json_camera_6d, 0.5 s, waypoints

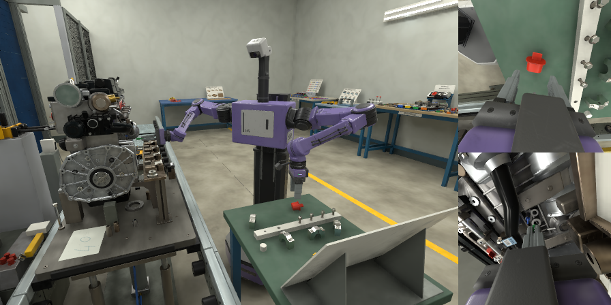R -507 -83 1421, -94 12 -33, 10 99 6, 3. L 296 178 1075, 2 95 31, 0 31 -95, 60. Base. Camera 587, -2 -95 -30
{"right": {"position": [-0.507, -0.083, 1.421], "rotation": [-0.330, -0.021, 0.944, 0.103, 0.993, 0.058], "gripper": 0.003}, "left": {"position": [0.296, 0.178, 1.075], "rotation": [1.000, -0.017, -0.010, -0.004, 0.308, -0.951], "gripper": 0.060}, "base": [0.000, 0.000, 0.000]}

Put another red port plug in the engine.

{"right": {"position": [-0.540, -0.079, 1.418], "rotation": [-0.312, -0.023, 0.950, 0.103, 0.993, 0.058], "gripper": 0.000}, "left": {"position": [0.297, 0.208, 1.084], "rotation": [1.000, -0.017, -0.010, -0.004, 0.308, -0.951], "gripper": 0.060}, "base": [0.000, 0.000, 0.000]}
